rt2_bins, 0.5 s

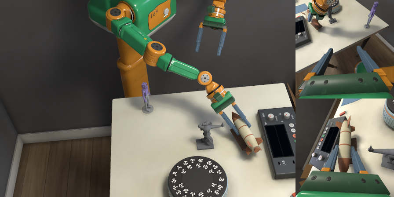R 649 -146 69, 79 -4 -61, -42 -76 -50, 37. L 343 46 145, 27 -71 -64, -93 -36 0, 80. Camera 1197 -1054 1353, -52 45 -72, 73 68 -10

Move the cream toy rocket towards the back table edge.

0 128 128 138 128 128 128 156 128 128 128 128 128 128 0
